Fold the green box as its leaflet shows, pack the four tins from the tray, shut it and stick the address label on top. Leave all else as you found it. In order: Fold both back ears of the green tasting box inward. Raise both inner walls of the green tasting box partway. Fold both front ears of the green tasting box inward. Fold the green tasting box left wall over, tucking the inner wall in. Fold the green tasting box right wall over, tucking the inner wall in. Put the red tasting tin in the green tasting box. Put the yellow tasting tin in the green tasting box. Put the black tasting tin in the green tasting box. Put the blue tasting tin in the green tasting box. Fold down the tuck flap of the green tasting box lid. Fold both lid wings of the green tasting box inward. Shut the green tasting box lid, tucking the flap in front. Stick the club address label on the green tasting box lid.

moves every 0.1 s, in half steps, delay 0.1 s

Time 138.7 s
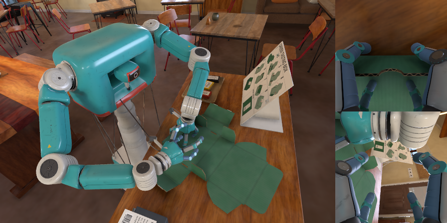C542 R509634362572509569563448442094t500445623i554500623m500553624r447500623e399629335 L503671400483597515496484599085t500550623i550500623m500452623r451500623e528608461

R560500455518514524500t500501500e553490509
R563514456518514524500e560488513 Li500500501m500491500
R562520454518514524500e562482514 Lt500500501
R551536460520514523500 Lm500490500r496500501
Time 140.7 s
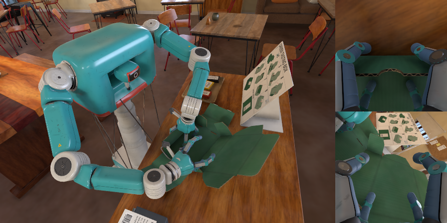C542 R516646357575515564565468431093t500446623i554500623m500553624r448500623e407631338 L503671400483597515496484599087t500550623i550500623m500450623r450500623e528608461

R457500533490486478500 Lm500487499
R456506531487484477500
R455512534486484475500
R457516533485486476500r496500500
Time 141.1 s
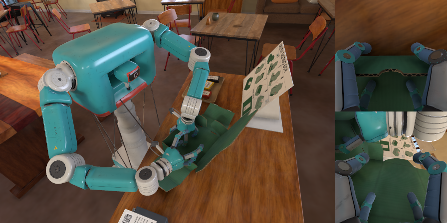C542 R507645364570509571564450442093t500446623i554500623m500553624r448500623e400637340 L503671400483597515496484599088t500550624i550500623m500449623r450500623e528608461

R461520533484488479500 Lr493500500
R467522527487492484500 Lt500500499
R476522522490496490500r496500500
R484518516
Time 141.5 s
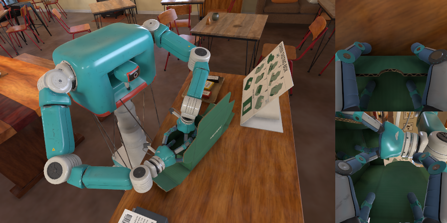C542 R499648371566507575559434454093t500446623i554500623m500553624r447500623e394642343 L503671400483597515496484599089t500550623i550500623m500448623r450500623e528608461

R489514509500500500500r495500499 Lm500490500
R493514504499500498500 Lr493500501
R496518505497498495500e496506505
R503518510498498496500r493500499 Lr492500501
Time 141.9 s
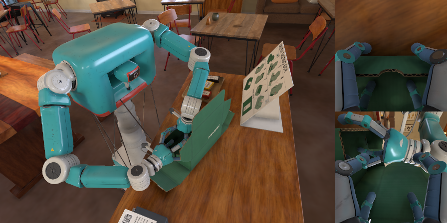C542 R497649373566507575556430456091t500448623i554500623m500553624r448500623e391643344 L503671400483597515496484599089t500550623i550500623m500448623r450500623e528608461

R510518515
R515516519t500494500 Li501500500m500491500
R515516519 Lr492500500
R509516513t500494499r493500499
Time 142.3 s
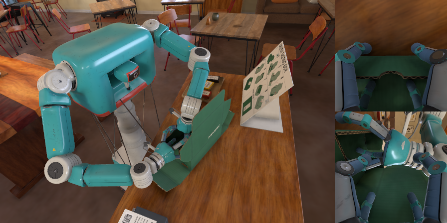C542 R499649375566507575556428458091t500449624i554500623m500553624r448500624e393643344 L503671400483597515496484599089t500550623i550500623m500449623r450500623e528608461

Rt500495499
hold
Rt500495499r493500498 Lm500492500
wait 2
L502474504t500504500i504500500m500488499r487500499e504484500
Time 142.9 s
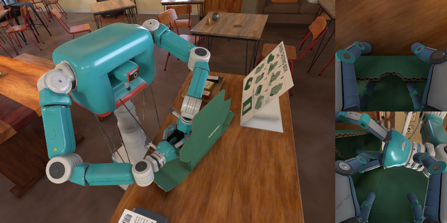C542 R500649376566507575556428458092t500447623i554500623m500553624r447500623e394643345 L503671400483597515496484599089t500550623i550500623m500449623r450500623e528608461

Rt500495499 L502428504503498505500t500513501i513500500m500478498r476500498e515460503
L500396500493498508500t500521501i520500500m500480498r479500498e527450515
L505396504484498509500t500515501i518500500m500489500r489500500
L532422521478498510500t500508499m500498501r498500501
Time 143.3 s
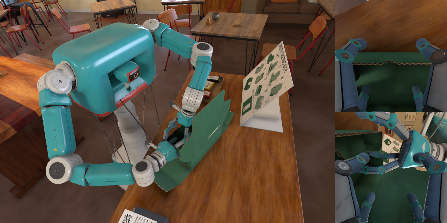C542 R500649376566507575556429458093t500447623i554500623m500553624r447500623e394643345 L503658400480597514495485599121t500564624i562500624m500429622r429500622e531601463

Rr492500499 L559454541476496511500t500503499
L578474555476496511500
L585480558476498511500
Rr492500498 L587482557477498508500
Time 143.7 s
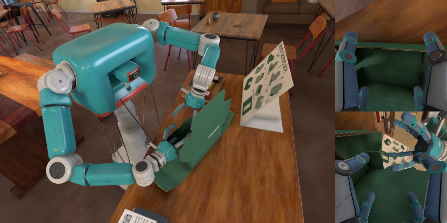C542 R500649376566507575556429458093t500446623i554500623m500553624r447500623e394643345 L514646408473596496493503600126t500572623i573500623m500427623r427500623e542598480

L587484559477496508500
L586484560475496509500e518502602
L586488560475496509500
L577510560475498509500
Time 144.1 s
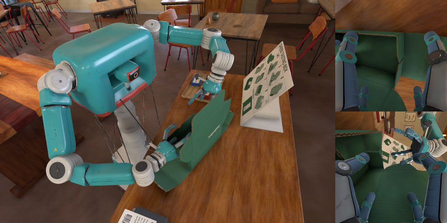C542 R500649376566507575556429458093t500446623i554500623m500553624r447500623e394643345 L533642420467592477490520597126t500573623i573500623m500427623r427500623e548600504

L566536562476498511500
L561554565478496510500
L553562560475496509500
L531574535474498515500
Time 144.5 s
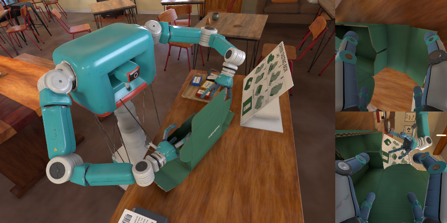C542 R500649376566507575556429458093t500446623i554500623m500553624r447500623e394643345 L548648434461583460486537592126t500573623i573500623m500427623r427500623e547606524

Rr491500499 L507576508475500521500
R498518501 L485550481476500522500
L470518466478500522500
Rr492500498 L469502465478500519500e489532488
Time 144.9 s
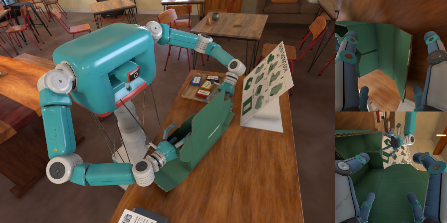C542 R500649377566507575556429458093t500446623i554500623m500553624r446500624e394643345 L550662436451568445479552583126t500573623i573500623m500427623r427500623e542619529

L474496469480500518500
L477490474482500517500
L480486477484500513500
L481482478488498511500
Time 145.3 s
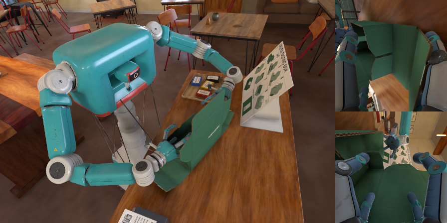C542 R500649377566507575556429458093t500446623i554500623m500553624r446500623e394643345 L544661430443551436471561574126t500573623i573500623m500427623r427500623e539625526

L482478480489498509500
Rt500496500 L481474478490500508500t500498501r502500501
L479468475493502508500
Rr493500498 L479464475493500508500t500496502
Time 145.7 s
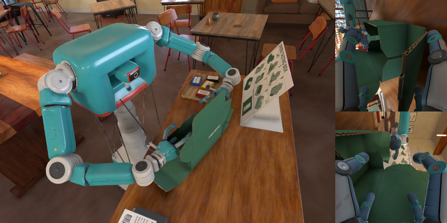C542 R500649376566508575556429458094t500446623i554500623m500553624r446500623e394643344 L540657426440542432466564569126t500575622i573500623m500427623r425500622e538628525

L480466477492500507500r503500501
L478472478492500507500r503500501
L478476473492500507500t500497501r503500501
L477484474494500506500t500497501
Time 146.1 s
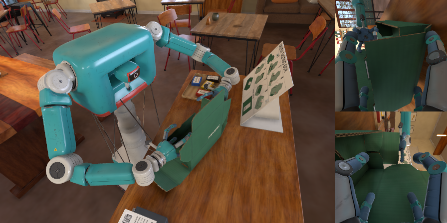C542 R500649377566507575556429458094t500446623i554500623m500553624r447500623e394643344 L536650421438535430464566565126t500573623i573500623m500427623r427500623e538629523

L477490474496500505500
Rt500497500 L486496483
L496498493
Rt500497499
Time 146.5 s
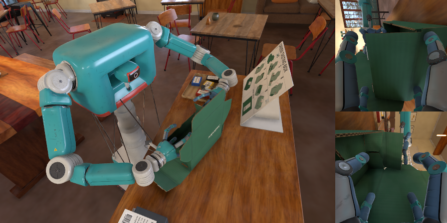C542 R500649377566507575556429458094t500446624i554500623m500553624r447500623e394643345 L532647416437531429462567564126t500572623i573500623m500427623r428500623e537630520

Rt500498499
L499500498t500495500i495500499m500505500r505500500
L498502496498500501500i495500500
L498506496496500502500t500495500m500505500r505500500
L499506498t500495501i496500500m500505500r506500501
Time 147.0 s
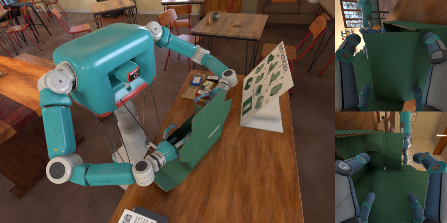C542 R500649377566507575556428458093t500447623i554500623m500553624r447500623e394643345 L532648416437531429462567563125t500570623i568500624m500432623r430500623e537631520

L500506500496498502500t500495501m500505500r506500501
Rr491500499 L500506500i496500500m500505500r506500501
L499508498497500504500t500496500i497500499m500504500r506500500
L501508497t500496500i497500499m500504500r505500500e500500496
